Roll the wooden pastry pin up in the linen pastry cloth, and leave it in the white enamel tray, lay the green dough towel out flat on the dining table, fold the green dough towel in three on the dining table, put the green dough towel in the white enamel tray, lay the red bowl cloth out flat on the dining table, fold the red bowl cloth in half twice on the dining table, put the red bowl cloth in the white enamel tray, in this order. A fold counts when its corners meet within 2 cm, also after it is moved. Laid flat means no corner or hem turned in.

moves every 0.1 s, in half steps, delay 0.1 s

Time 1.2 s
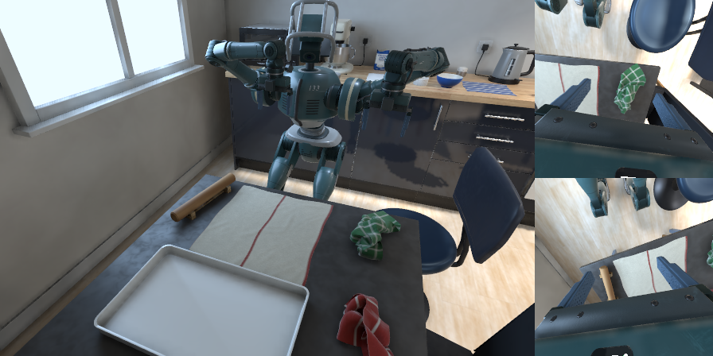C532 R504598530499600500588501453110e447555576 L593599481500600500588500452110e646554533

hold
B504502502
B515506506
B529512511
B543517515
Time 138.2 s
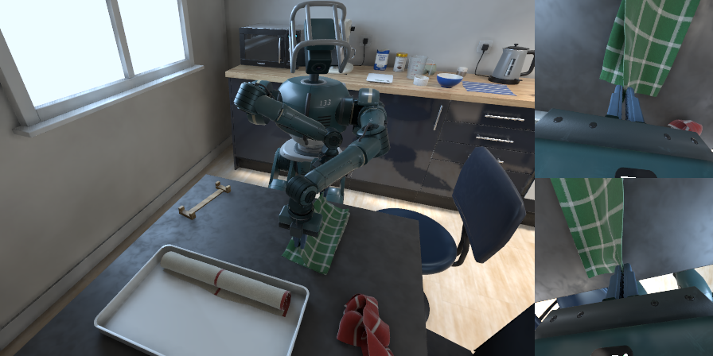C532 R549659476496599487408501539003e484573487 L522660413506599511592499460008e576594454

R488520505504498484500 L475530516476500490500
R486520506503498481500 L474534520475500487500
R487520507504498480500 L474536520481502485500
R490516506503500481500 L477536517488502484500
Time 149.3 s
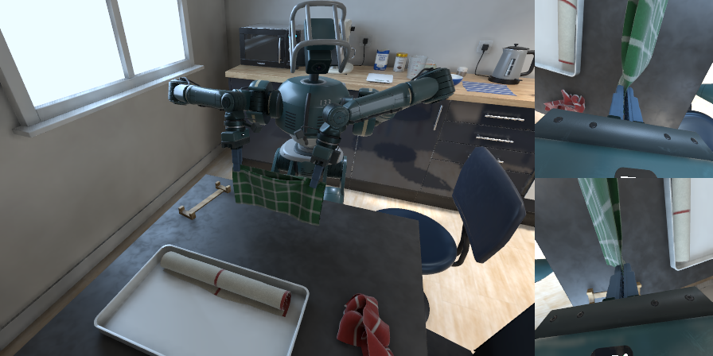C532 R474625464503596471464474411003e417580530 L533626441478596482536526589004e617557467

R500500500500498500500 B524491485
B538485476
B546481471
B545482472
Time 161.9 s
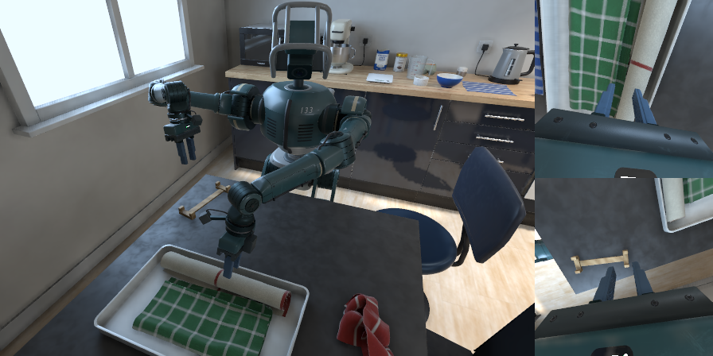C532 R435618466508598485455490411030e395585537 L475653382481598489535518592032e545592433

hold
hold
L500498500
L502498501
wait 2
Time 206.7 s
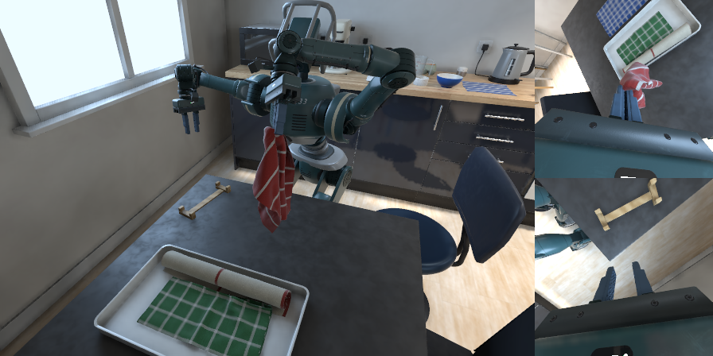C532 R426618520503599483430490429030e411584600 L508575420491582444462549578002e587544460

B498499565
B498499557
L500500500 B498499549
B499499539
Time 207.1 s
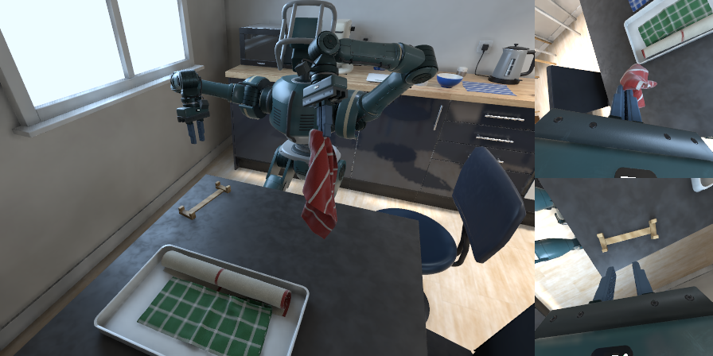C532 R436618501506599484445490417030e405584576 L535575418502582443448549569002e605544472

B499500529
B499500518
hold
hold
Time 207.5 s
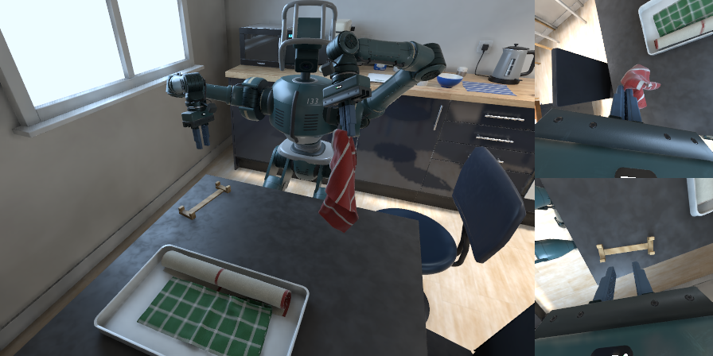C532 R442618492508599485453490412030e404584564 L548575419507582443442549564002e613544479

hold
hold
hold
hold
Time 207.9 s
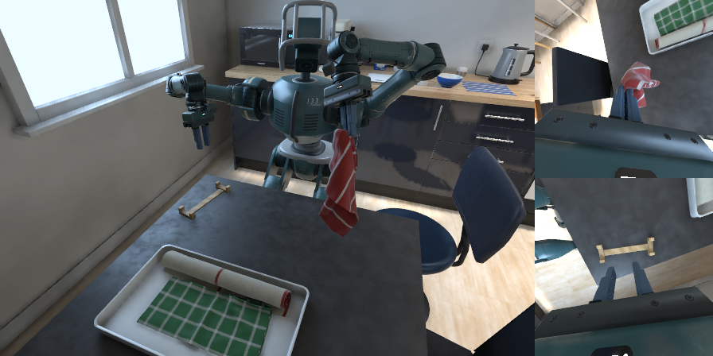C532 R442618492508599485453490412030e404584564 L548575419507582443442550564002e613544479

hold
hold
hold
hold
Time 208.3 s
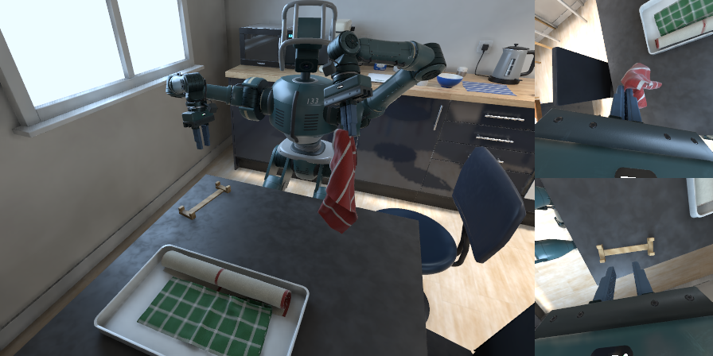C532 R442618492508599485453490412030e404584564 L548575419507582443442550564002e613544479

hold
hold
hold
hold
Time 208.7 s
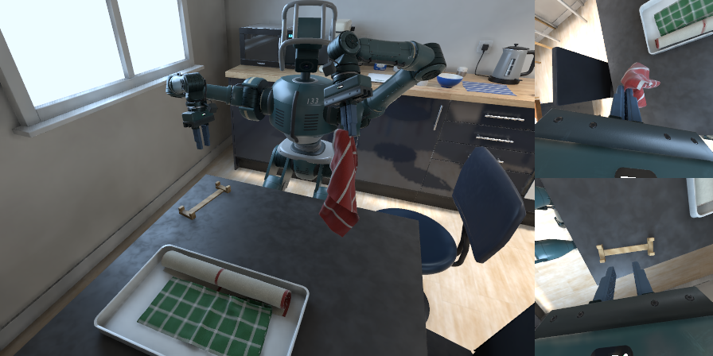C532 R442618492508599485453490412030e404584564 L548575419507582443442550564002e613544479

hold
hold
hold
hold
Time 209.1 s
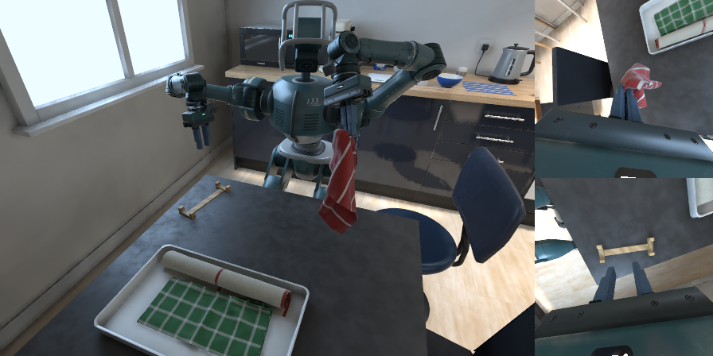C532 R442618492508599485453490412030e404584564 L548575419507582443442550564002e613544479

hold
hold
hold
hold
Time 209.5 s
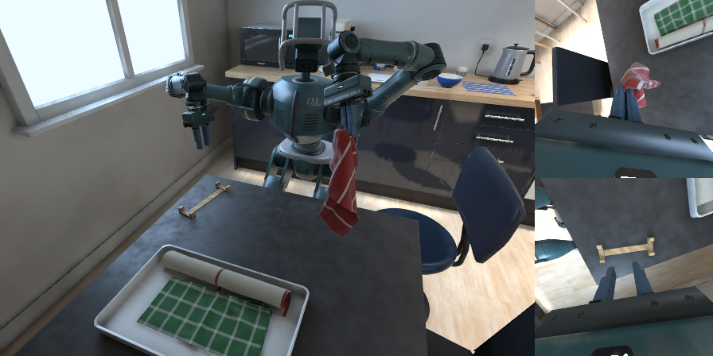C532 R442618492508599485453490412030e404584564 L548575419507582443442550564002e613544479

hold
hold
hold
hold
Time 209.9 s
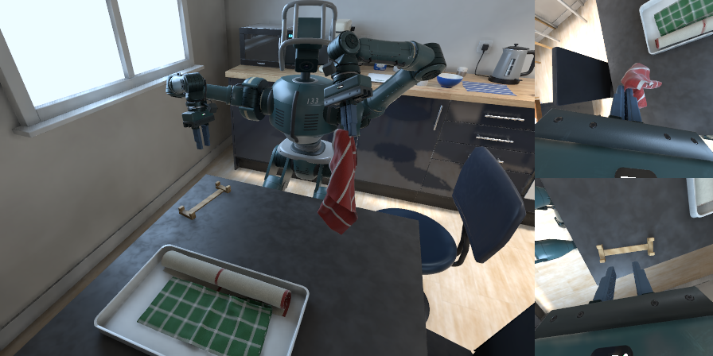C532 R442618492508599485453490412030e404584564 L548575419507582443442550564002e613544479

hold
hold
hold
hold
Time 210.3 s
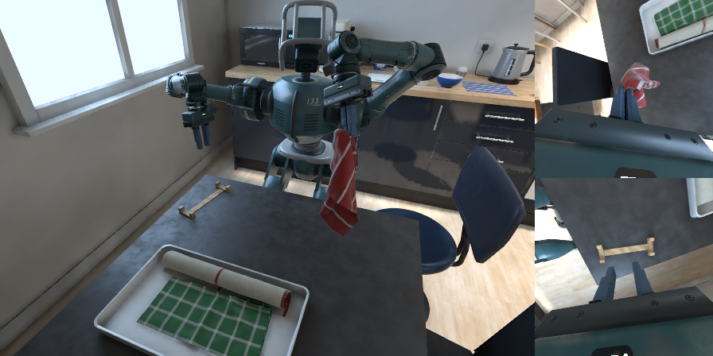C532 R442618492508599485453490412030e404584564 L548575419507582443442550564002e613544479

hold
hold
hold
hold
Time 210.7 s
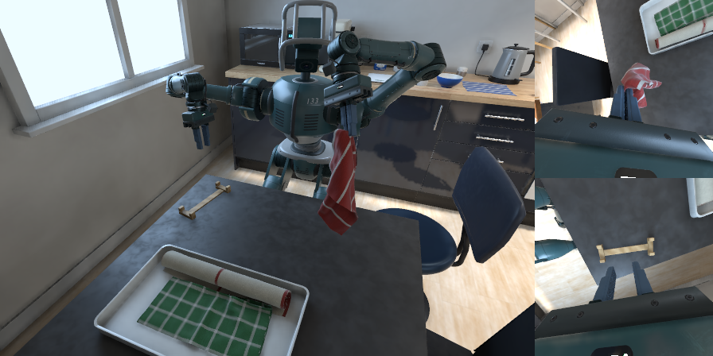C532 R442618492508599485453490412030e404584564 L548575419507582443442550564002e613544479

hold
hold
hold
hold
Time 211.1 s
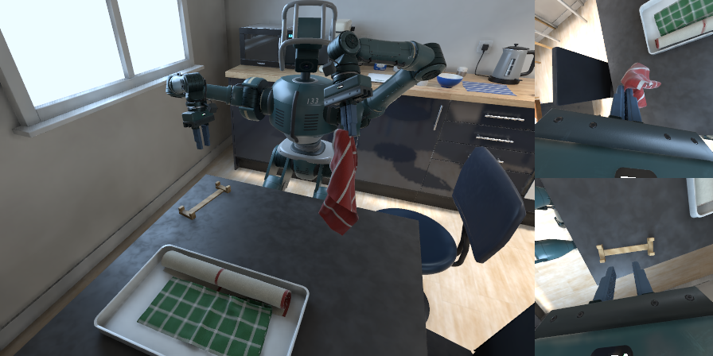C532 R442618492508599485453490412030e404584564 L548575419507582443442550564002e613544479

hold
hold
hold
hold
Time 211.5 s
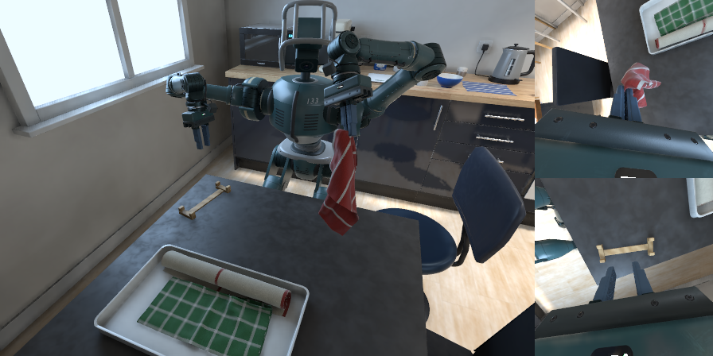C532 R442618492508599485453490412030e404584564 L548575419507582443442550564002e613544479

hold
R500500500500500500503
R502498496499500497500 L497500501
R504498493497500496500 L492500502500502500500
R507496488493502492500 L483500502
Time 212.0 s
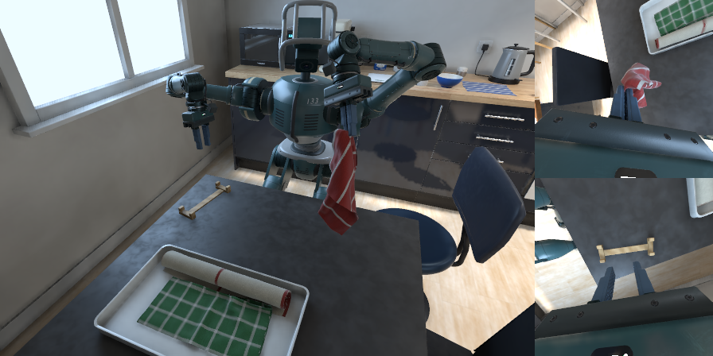C532 R442617492508598484453490412033e404584564 L548575420507582443442550564002e613544479

R512492482491502486500 L476498503500504500500e486504488
R516488474488504480500 L465498506500506500500e481508481
R520486467485504476500 L458500507497506501500e475506482
R523484460482504470500 L449500507497508501500e469512472
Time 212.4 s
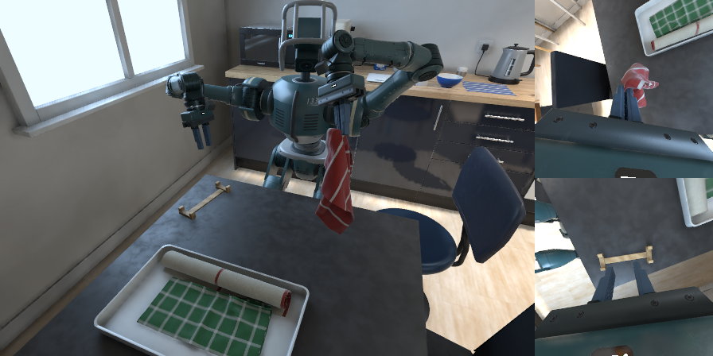C532 R444616488517596478451489414033e404585564 L543575420505582443444549566002e610544477

R526482455479504466500 L441498509498510499500e461544441
R525484457481504467500 L452500506500508500500e460578418
R522486462484504471500 L476502503e472572438
R521486466485502474500 L496500500499500502500e489534474
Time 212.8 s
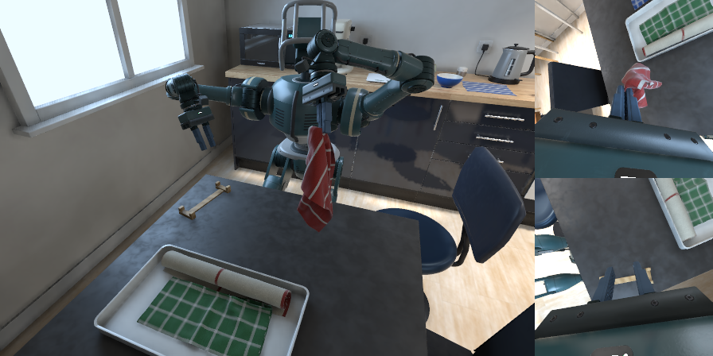C532 R450612480537586466446490416033e404588565 L532575422502581442448550569002e602552466

R517486473486502479500
R508492484492502489500
hold
hold
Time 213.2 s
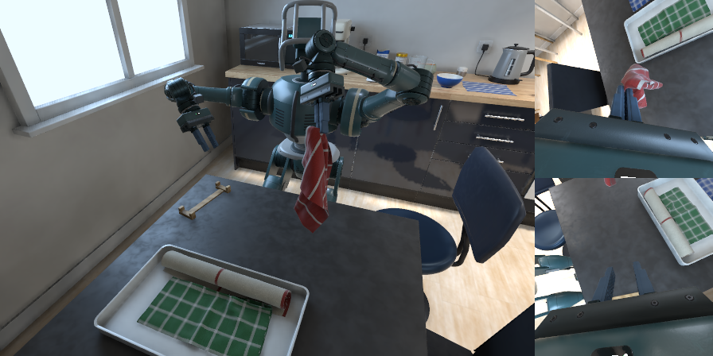C532 R453610474548577458443491418033e403590565 L532575422501581442448550569002e601557463

hold
hold
hold
hold
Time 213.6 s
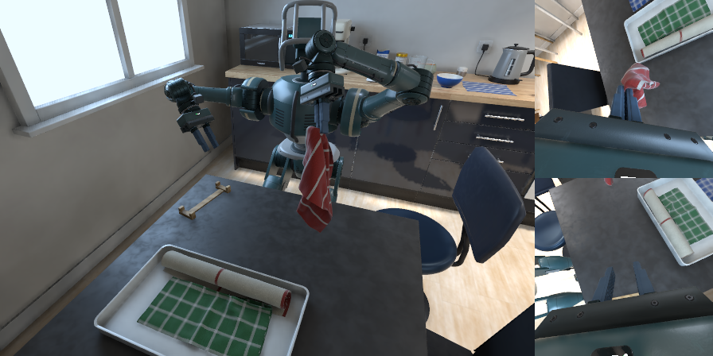C532 R453610474548577458443491418033e403590565 L532575422501581442448550569002e601557463

hold
hold
hold
hold
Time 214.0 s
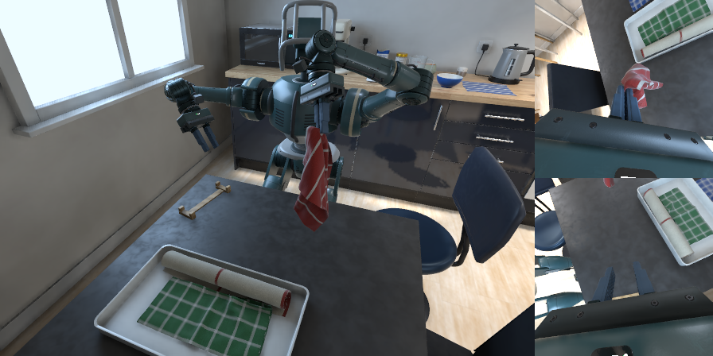C532 R453610474548577458443491418033e403590565 L532575422501581442448550569002e601557463

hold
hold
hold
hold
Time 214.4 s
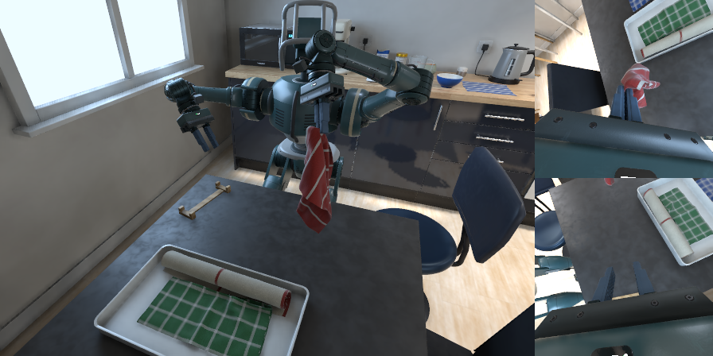C532 R453610474548577458443491418033e403590565 L532575422501581442448550569002e601557463

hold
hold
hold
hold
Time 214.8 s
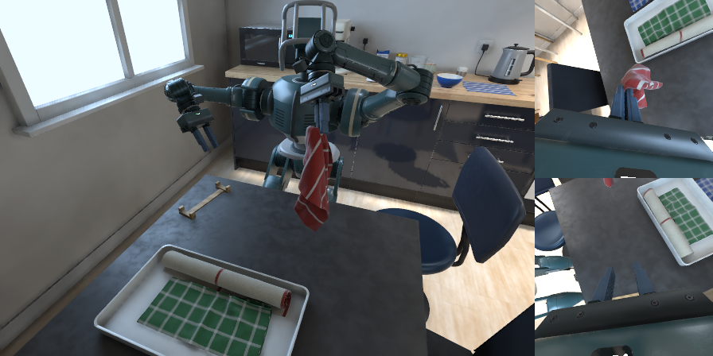C532 R453610474548577458443491418033e403590565 L532575422501581442448550569002e601557463

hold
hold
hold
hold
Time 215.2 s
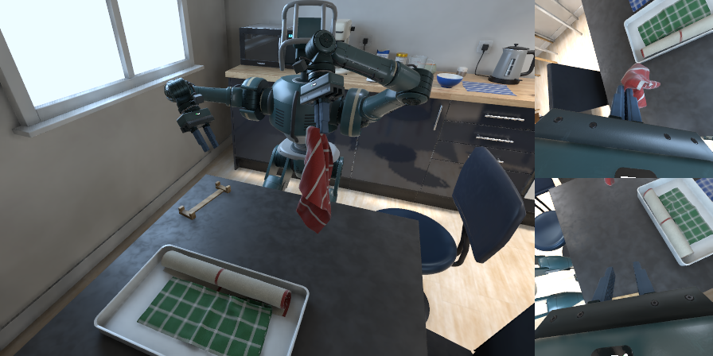C532 R453610474548577458443491418033e403590565 L532575422501581442448550569002e601557463

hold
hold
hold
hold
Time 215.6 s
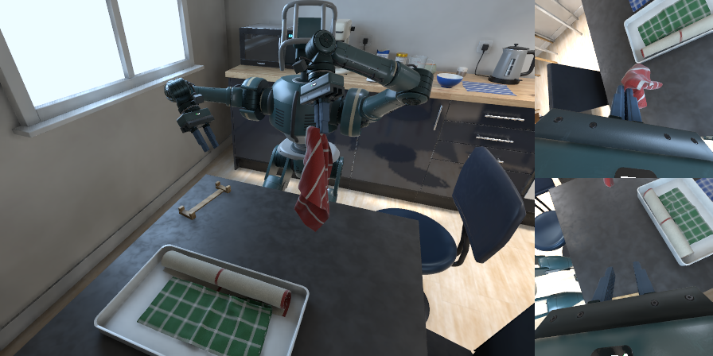C532 R453610474548577458443491418033e403590565 L532575422501581442448550569002e601557463

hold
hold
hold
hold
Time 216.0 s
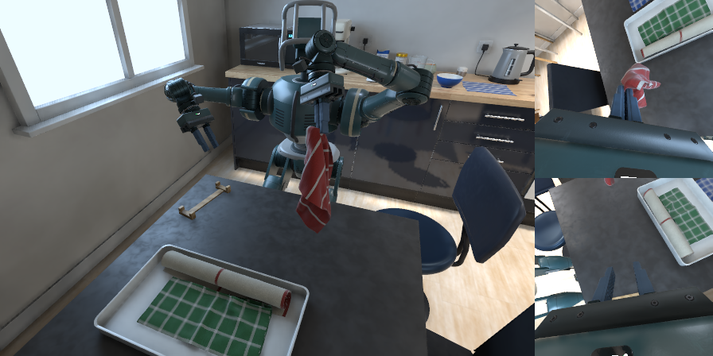C532 R453610474548577458443491418033e403590565 L532575422501581442448550569002e601557463

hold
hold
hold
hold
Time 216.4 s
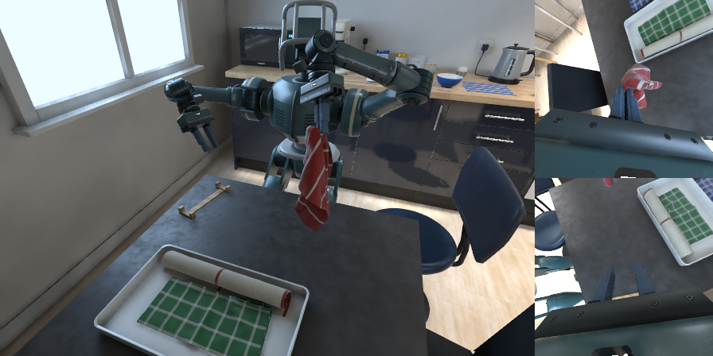C532 R453610474548577458443491418033e403590565 L532575422501581442448550569002e601557463

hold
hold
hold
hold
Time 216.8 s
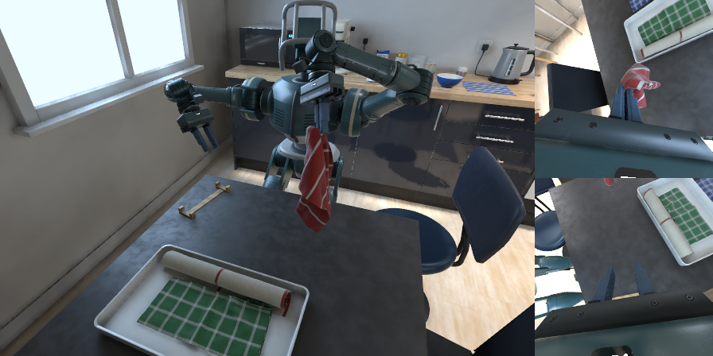C532 R453610474548577458443491418033e403590565 L532575422501581442448550569002e601557463

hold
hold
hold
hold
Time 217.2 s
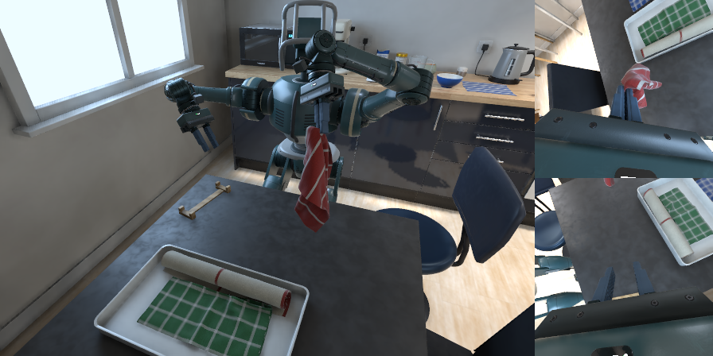C532 R453610474548577458443491418033e403590565 L532575422501581442448550569002e601557463

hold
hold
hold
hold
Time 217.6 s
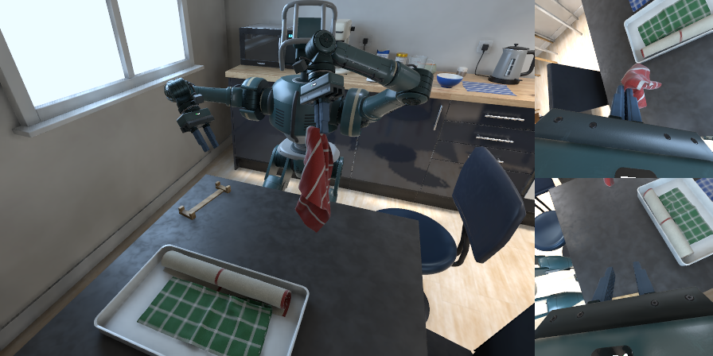C532 R453610474548577458443491418033e403590565 L532575422501581442448550569002e601557463

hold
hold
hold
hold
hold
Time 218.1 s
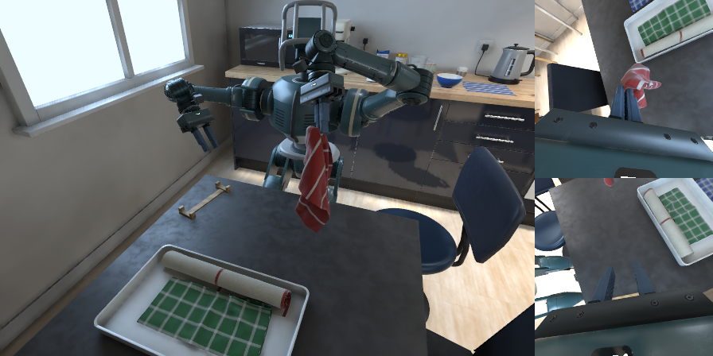C532 R453610474548577458443491418033e403590565 L532575422501581442448550569002e601557463

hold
R506502497499500497500
R515504492497500496500
R531506485495502493500
R545510479492504489500
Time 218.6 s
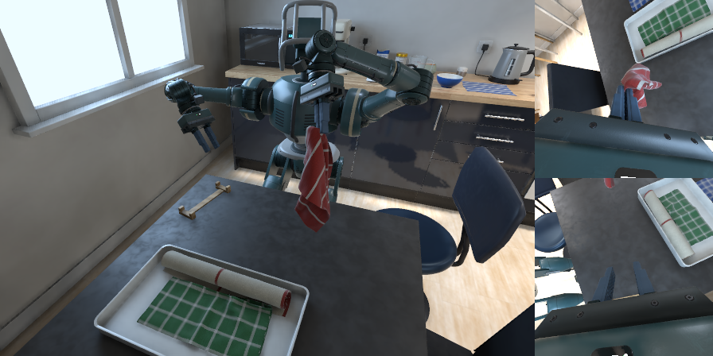C532 R454610473549576457443491418033e403590564 L532575422501581442448550569002e601557463

R562514469491506484500
R574518462488506480500
R587522456487506477500
R593522452486506475500e507514454
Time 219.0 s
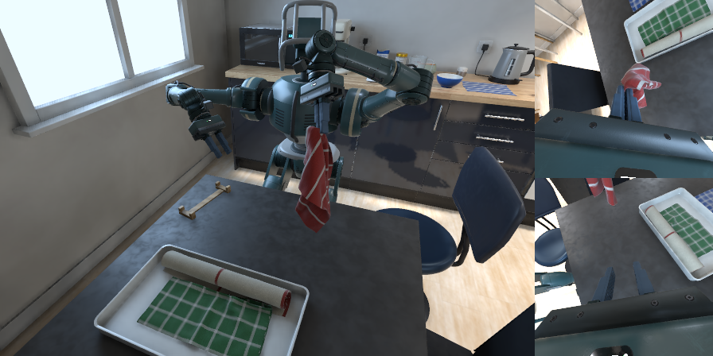C532 R467613467555567451440492421033e404592560 L532575422501581442448550569002e601557463

R596522451485506474500e509514448
R596522451485506474500e516512440
R592524454485506474500
R583522458487506477500
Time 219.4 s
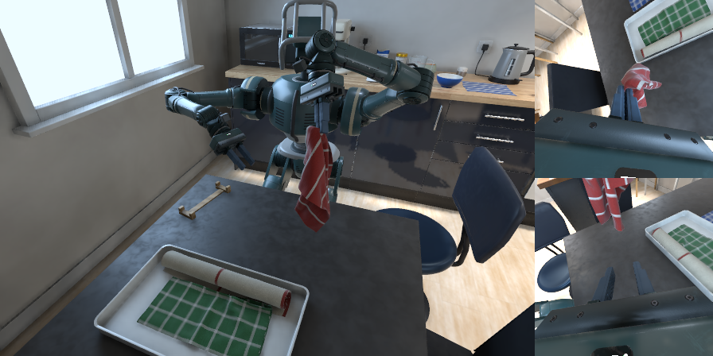C532 R486618457564551442435496424033e406595548 L532575422501581442448550569002e601556463

R568516466490504481500
R553512474491502486500
R534508482494502490500
R522506489495500493500
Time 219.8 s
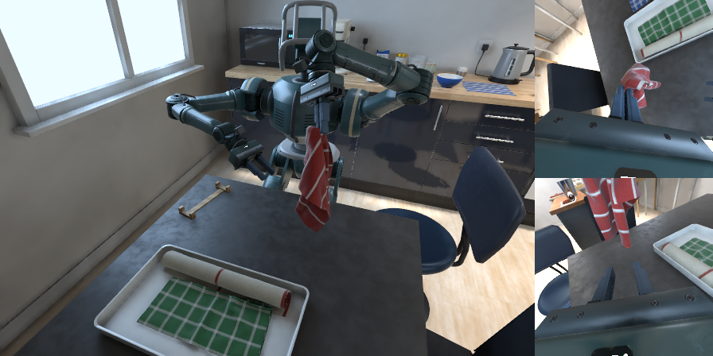C532 R501621450569537437433499426033e410598537 L532575422501581442448550569002e600557463

R510502494497500496500
hold
hold
hold
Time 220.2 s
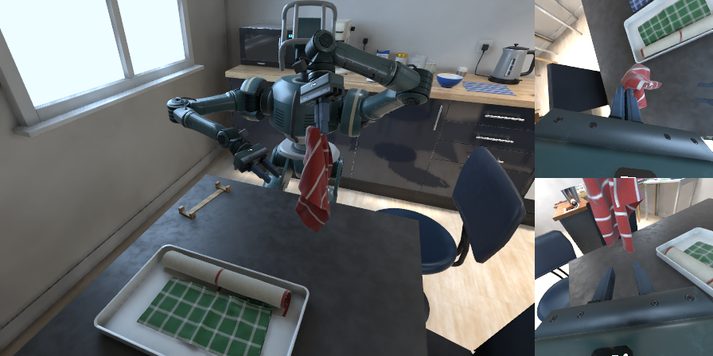C532 R504622448570533436433500426033e412600535 L532575422501581442448550569002e600557463

R513502500504506502500
R531506496506514506500
R559508491511526508500
R575508483513538509500
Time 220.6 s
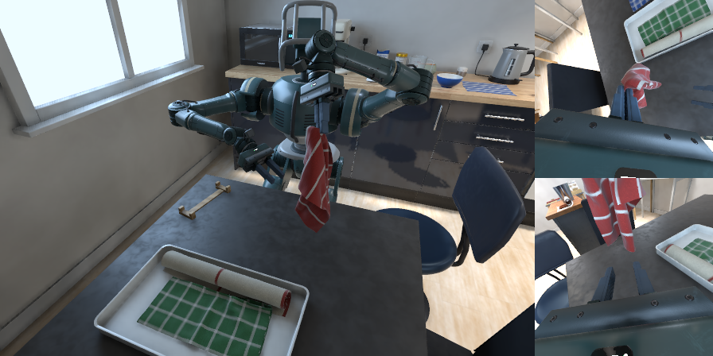C532 R508623448564537433428500431033e413602532 L532575422501581442448550569002e601557463

R593506479511550508500
R603508478508556506500e635530379
R604508478503558504500e655516388
R596506481496556503500e659506410
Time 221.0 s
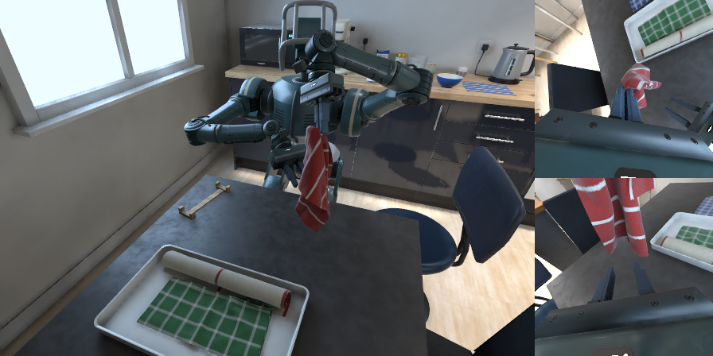C532 R528624443536545418408501460033e433612511 L532575422501581442448550569002e600557463

R574506489495542502500e631492441
R547504493495528502500e586476466
R521502495497514501500e542478484 L500500500
Re514486494
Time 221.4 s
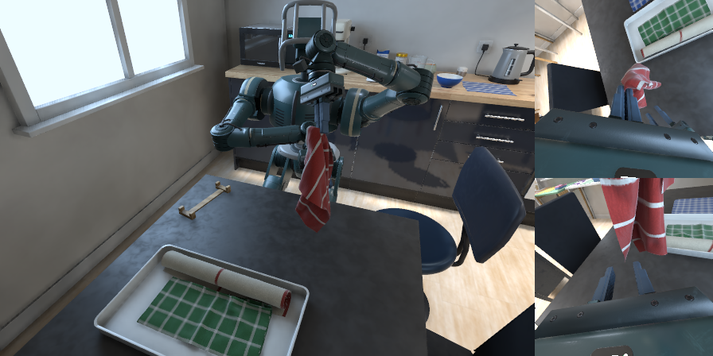C532 R541625441512542410401500487033e459611497 L532575422501581442448550569002e601557463

R500502500500500500500
hold
hold
hold
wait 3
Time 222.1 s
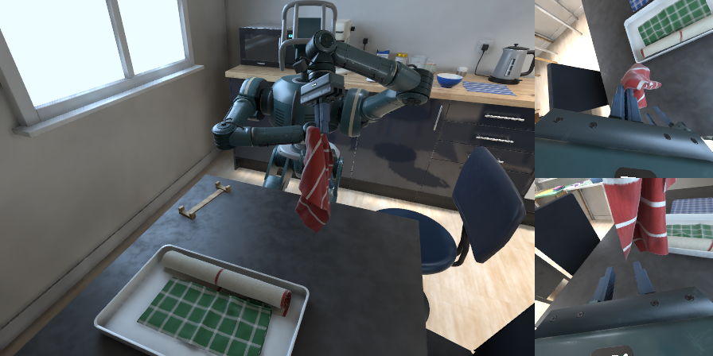C532 R542625441511542410401500487033e461609496 L532575422501581442448550569002e601557463

R499502493e503494499
R499506486e501484498
R500512475e499474497
R501516469e502470496
R501516464e506474497
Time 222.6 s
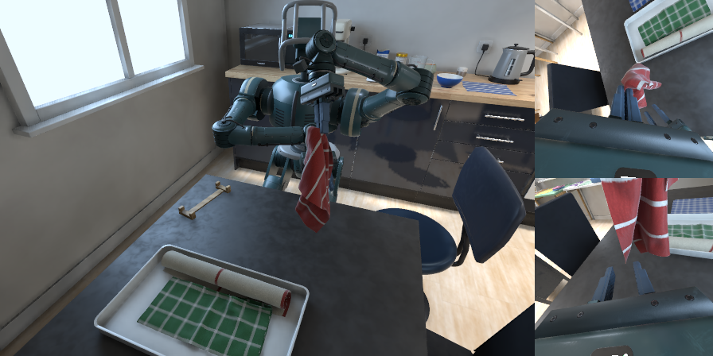C532 R542627438511542410401500487033e461606496 L532575422501581442448550569002e601557463

R503516465e511486497
R504516466e515498497
R504514471
R502510479
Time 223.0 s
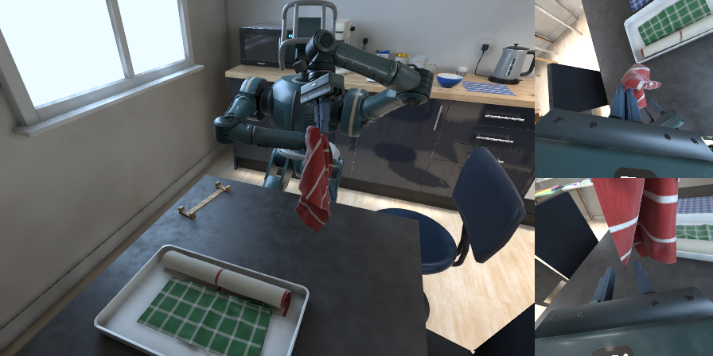C532 R542630430511542410401500487033e463603495 L532575422501581442448550569002e601557463

R500508487
hold
R501500498
hold
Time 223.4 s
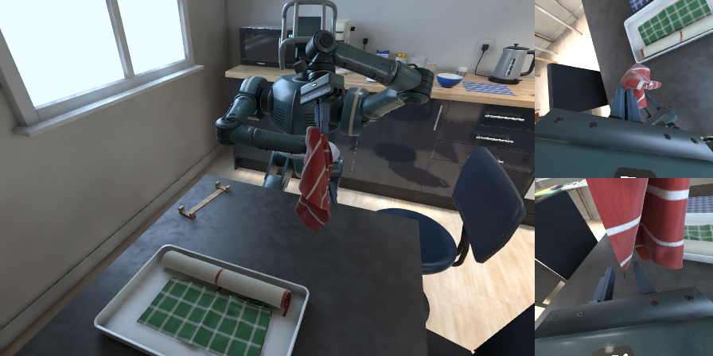C532 R543632427511542410401500487033e464604495 L532575422501581442448550569002e601556463

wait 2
R499502497500500500489
R498504495500500500467
R499506493
R498506495
